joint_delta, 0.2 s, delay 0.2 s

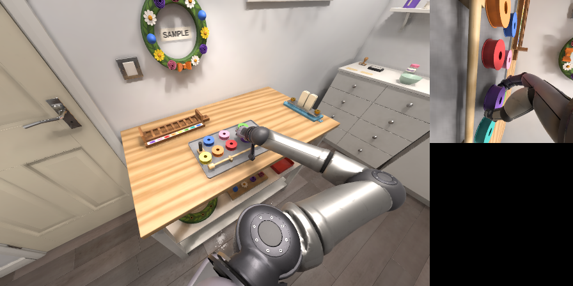R joints 87 126 83 122 -137 -43 3, 312 -560 33, 1 -66 -75, 100 1 1, 50, tips 13 9 105, 20 71 106, 5 71 105, -8 34 51. Torso joints 692. Base. Head -50 45. Camera 101 -65 517, 45 -54 -71, -77 -64 0

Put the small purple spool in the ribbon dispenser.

R512387630468674354519485t501517498i499492500m500490498r500500498
